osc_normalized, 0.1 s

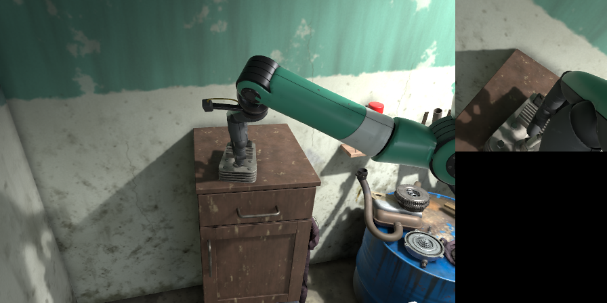R 406 342 858, 0 0 -100, 99 -14 0, 12, tips 21 35 153, 23 80 155, 9 54 87. Camera -306 542 1297, 84 -20 -50, -24 -97 0

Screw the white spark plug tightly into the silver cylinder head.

[-0.001, 0.001, 0.006, -0.001, 0.002, 0.304, 0.80, 0.000, 0.000, 0.000, 0.000, 0.000, 0.000, -0.006, 0.001, 0.007]
